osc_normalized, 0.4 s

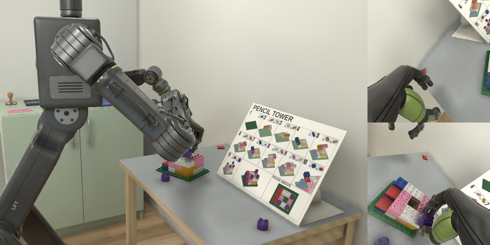R 397 60 109, -1 0 -100, 80 61 -1, 23, tips 15 27 124, 24 64 125, 6 66 125, -10 41 57, -21 41 51. L 422 319 144, 1 0 -100, -100 10 -1, 46, tips 15 -16 124, 23 -77 126, 6 -77 125, -10 -40 66, -21 -39 59. Base. Camera 68 -1175 549, 24 94 -26, 97 -24 3

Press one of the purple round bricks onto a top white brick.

[-0.003, 0.045, -0.042, 0.009, 0.003, 0.017, 0.83, 0.001, 0.013, -0.007, -0.002, -0.006, -0.002, -0.001, -0.012, -0.008, -0.005, 0.016, -0.010, -0.003, 0.008, -0.004, -0.001, -0.002, 0.002, 0.000, 0.000, 0.000, 0.04, 0.000, 0.000, 0.000, 0.000, 0.000, 0.000, 0.000, 0.000, 0.000, 0.000, 0.000, 0.000, 0.000, 0.000, 0.000, 0.000, 0.000, 0.000]
